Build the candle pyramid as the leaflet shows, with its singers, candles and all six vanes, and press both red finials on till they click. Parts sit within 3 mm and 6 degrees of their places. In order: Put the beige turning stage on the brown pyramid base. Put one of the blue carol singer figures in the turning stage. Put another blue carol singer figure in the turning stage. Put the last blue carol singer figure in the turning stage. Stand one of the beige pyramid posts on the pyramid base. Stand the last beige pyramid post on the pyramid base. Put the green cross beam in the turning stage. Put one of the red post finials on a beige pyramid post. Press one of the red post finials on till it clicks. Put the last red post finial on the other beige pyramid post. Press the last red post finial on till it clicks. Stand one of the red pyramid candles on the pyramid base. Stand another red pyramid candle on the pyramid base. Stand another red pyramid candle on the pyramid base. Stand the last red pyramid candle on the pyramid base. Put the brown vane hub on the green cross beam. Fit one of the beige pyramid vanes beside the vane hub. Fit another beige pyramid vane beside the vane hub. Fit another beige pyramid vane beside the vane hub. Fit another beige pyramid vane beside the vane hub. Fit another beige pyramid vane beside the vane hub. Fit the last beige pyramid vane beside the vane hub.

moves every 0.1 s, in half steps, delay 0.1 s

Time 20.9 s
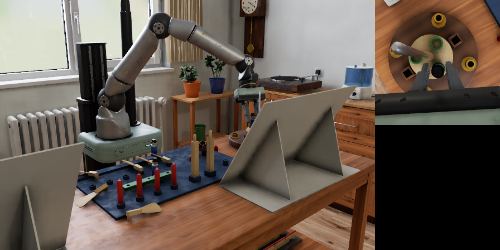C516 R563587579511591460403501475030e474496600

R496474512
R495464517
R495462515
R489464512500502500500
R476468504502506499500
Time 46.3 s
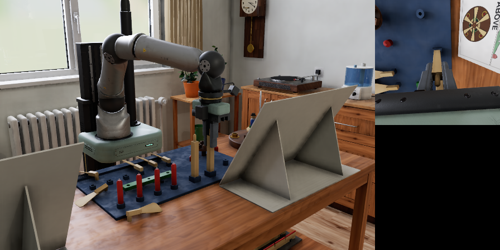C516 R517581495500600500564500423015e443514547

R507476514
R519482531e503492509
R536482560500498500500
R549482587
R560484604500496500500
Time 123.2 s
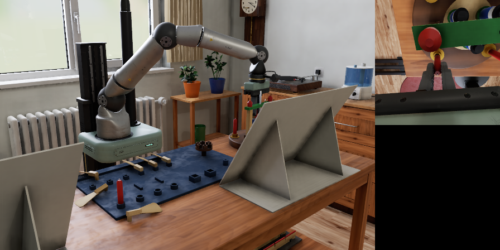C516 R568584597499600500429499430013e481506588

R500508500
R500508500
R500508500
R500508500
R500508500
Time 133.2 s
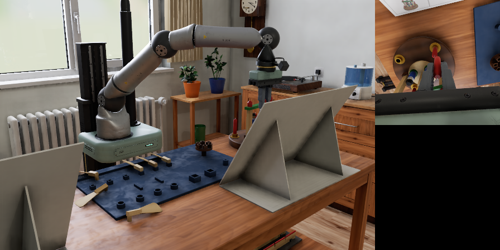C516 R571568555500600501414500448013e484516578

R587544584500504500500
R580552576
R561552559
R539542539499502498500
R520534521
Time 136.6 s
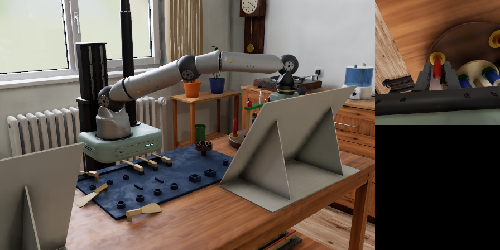C516 R591589574500600501413501451024e502536589

R500468500
R500466500
R498466501
R495464498
R480456486498504501500
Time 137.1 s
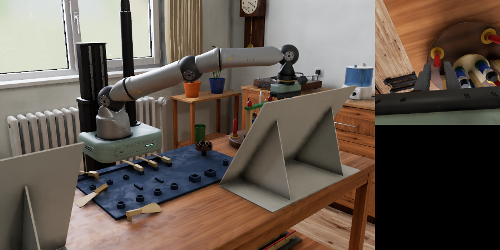C516 R590579574500600501413500451024e503536592

R461448473498506501500
R436434463496508499500e429402459
R420428460493510498514e410388460
R405430459493512498500
R396444458493512498523
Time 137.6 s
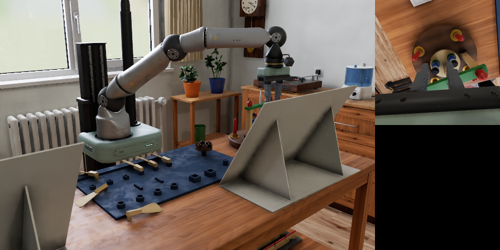C516 R572563564501600495409499458038e483510583

R387466457491514499500
R384484458491514499516
R385510457493514498500
R387532457493514498500
R394550459493514498500
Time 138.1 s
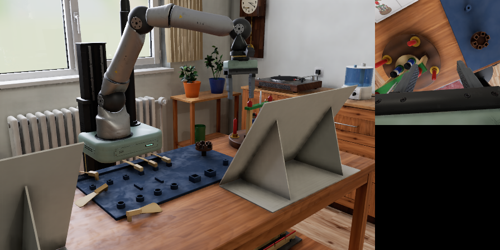C516 R540561552503599487404499471071e454488587

R401562460491514499500
R410574460493512498500
R418580461495510498503
R435574466495510498500e478496493
R455562475496506499500
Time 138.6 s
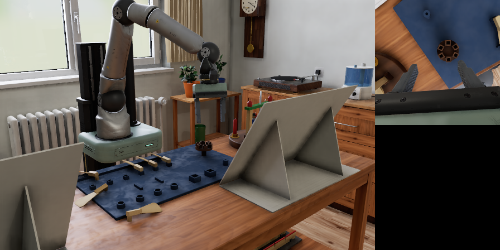C516 R517581542504598480402500482074e442483590

R476548485
R493534492
R499518496500502500500
hold
hold
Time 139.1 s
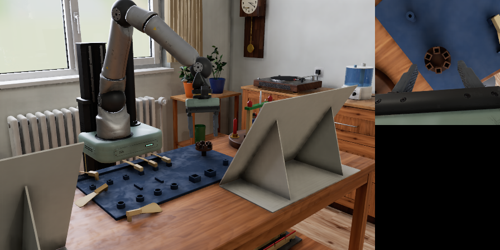C516 R513589539503598479401500484074e443485587

hold
R501510497
R501524496499498498500
R501540491
R500550489
R503544490
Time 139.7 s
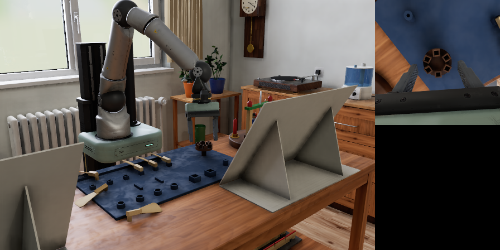C516 R514596538504598479401501483074e446487584

R502528495
R501514497
hold
R500502500
R500500500500500500460
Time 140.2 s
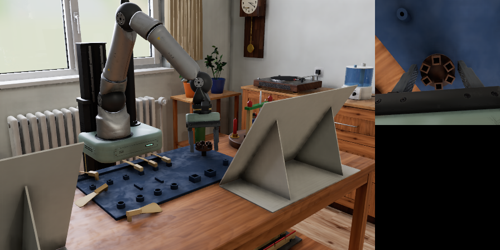C516 R514602537504598479401501483074e448488582

R500500500500500500460
R500500500500500500460
R500500500500500500490
R500500500500500500490
R500500500500500500490
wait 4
R500486500
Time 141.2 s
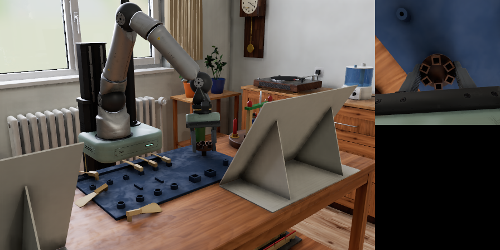C516 R514602537504598479401500483057e448488581

R500474500
R500468500
R503466501
R512462509
R523458517
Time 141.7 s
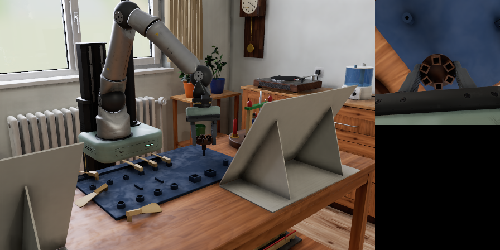C516 R514594537504598479401501483057e445486585

R545442533500498500500
R565424547500496500500
R574414555501496502500
R576412554501496502500
R581414554500496500500e529510503
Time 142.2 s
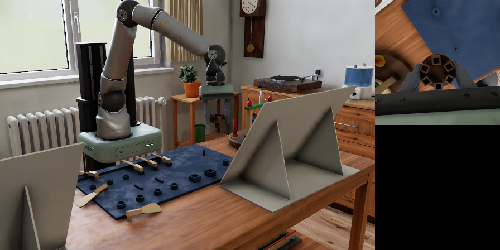C516 R530574548504598480402500481057e449485590

R583416556500496500500
R583420556500496500500
R586426559500496500500
R591438559500496500500
R590452557502496499500
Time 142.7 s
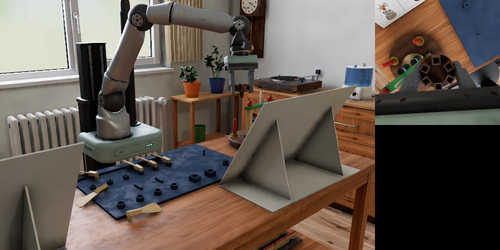C516 R553552564504598480403500477057e464492591

R573474546
R552496533
R527512516
R508522506
R500516500
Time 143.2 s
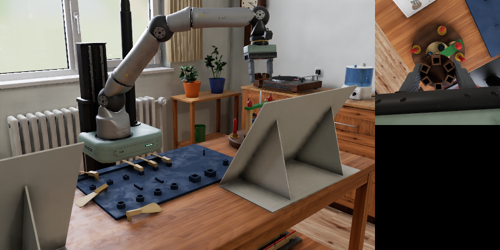C516 R568548574505598481403500476057e475499593

hold
hold
hold
R502504499497500499500
R502506499496500499500
R500506500
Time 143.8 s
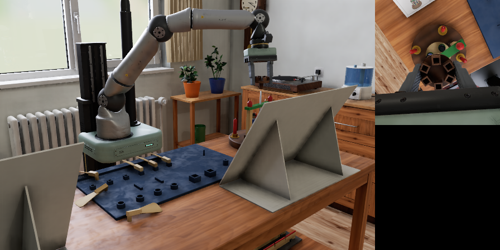C516 R568550574505598479403500476057e475499593

R500506500
R499506498
R500508500
R500508500
R500510500
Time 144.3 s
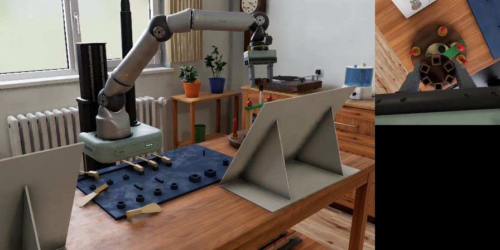C516 R568552574505598479403500476057e475499593

R500510500
R500510500
R500510500
R500510500
R500510500
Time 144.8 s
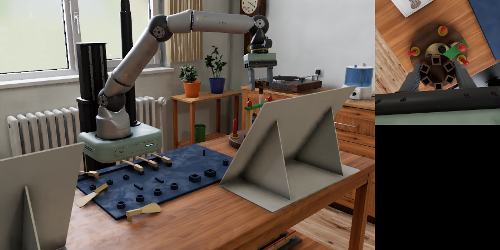C516 R568555574505598479403500476057e475499593

R500510500
R500510500
R500510500
hold
hold
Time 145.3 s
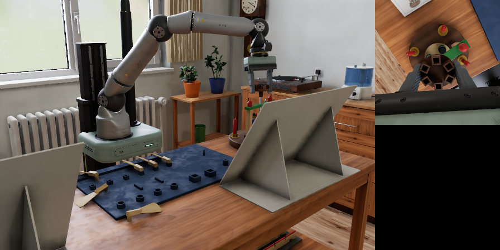C516 R568558574505598479403500476057e475499593

hold
R501500502500500500511
hold
R500500500
hold
hold
